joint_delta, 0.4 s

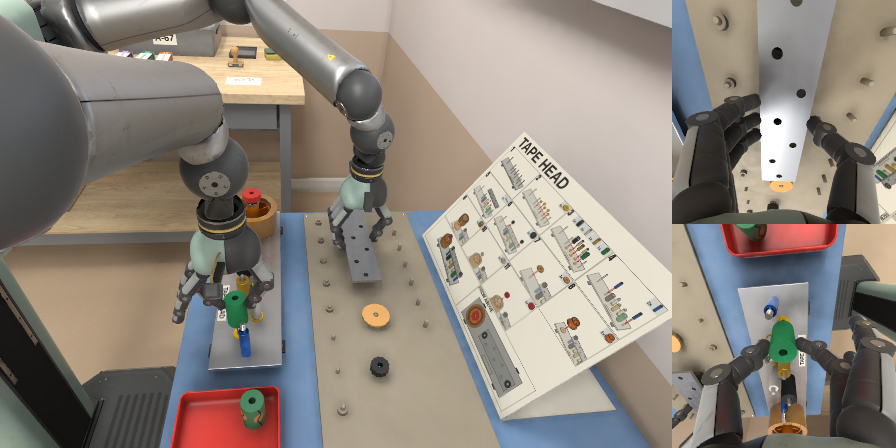R joints 121 31 -116 130 -67 14 6, 404 -127 99, 1 0 -100, -100 1 -1, 26, tips 0 -24 145, 23 78 145, 0 20 146, -23 80 145. L joints 108 6 -128 70 -61 30 -25, 633 80 42, -1 -1 -100, 100 0 -1, 51, tips 0 35 145, 23 -33 147, 0 -33 147, -23 -34 147. Torso joints 712. Base. Camera 476 -539 583, 14 77 -63, 99 -12 7

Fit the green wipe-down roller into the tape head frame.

R463490476495518449499485t500510497i500501500m500485495r500500500 L501501501502499500500485t500487498i500507499m500507498r500507499 B500500500
